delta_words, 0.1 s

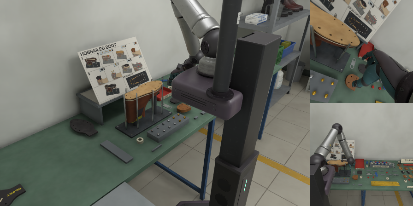R 124 658 1357, -2 100 1, -68 -2 74, 56, tips 15 -2 125, 15 96 126, 6 43 74, -10 40 66, -21 39 60. Base. Camera 846, 0 49 87, 100 0 0

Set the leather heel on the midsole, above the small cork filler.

R right 27 down 64 away 14 cw 1 open 1t500500500i500500500m500500500r500500500l500500500
